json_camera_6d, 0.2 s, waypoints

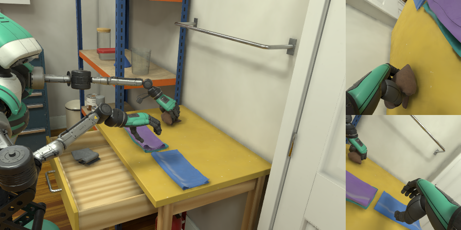R -95 77 1195, 37 74 55, 81 -55 20, 51, tips 15 14 125, 21 79 125, 4 79 125, -13 80 122, -27 82 109. L -12 21 1621, 22 73 65, -79 -26 56, 11, tips 16 -36 122, 21 -62 124, 4 -63 124, -13 -61 122, -27 -63 109. Base. Camera 1515, 7 -92 -38
{"right": {"position": [-0.095, 0.077, 1.195], "rotation": [-0.456, -0.373, 0.808, 0.808, -0.554, 0.201], "gripper": 0.051, "thumb": [0.015, 0.014, 0.125], "index": [0.021, 0.079, 0.125], "middle": [0.004, 0.079, 0.125], "ring": [-0.013, 0.080, 0.122], "little": [-0.027, 0.082, 0.109]}, "left": {"position": [-0.012, 0.021, 1.621], "rotation": [-0.581, 0.628, -0.518, -0.785, -0.264, 0.560], "gripper": 0.011, "thumb": [0.016, -0.036, 0.122], "index": [0.021, -0.062, 0.124], "middle": [0.004, -0.063, 0.124], "ring": [-0.013, -0.061, 0.122], "little": [-0.027, -0.063, 0.109]}, "base": [0.000, 0.000, 0.000]}

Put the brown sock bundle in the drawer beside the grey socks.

{"right": {"position": [-0.095, 0.077, 1.195], "rotation": [-0.455, -0.372, 0.809, 0.807, -0.557, 0.198], "gripper": 0.051, "thumb": [0.015, 0.013, 0.125], "index": [0.021, 0.080, 0.125], "middle": [0.004, 0.079, 0.125], "ring": [-0.013, 0.080, 0.122], "little": [-0.027, 0.082, 0.109]}, "left": {"position": [-0.014, 0.009, 1.613], "rotation": [-0.582, 0.626, -0.519, -0.785, -0.268, 0.558], "gripper": 0.009, "thumb": [0.016, -0.037, 0.123], "index": [0.021, -0.060, 0.124], "middle": [0.004, -0.062, 0.124], "ring": [-0.013, -0.060, 0.122], "little": [-0.027, -0.062, 0.109]}, "base": [0.000, 0.000, 0.000]}
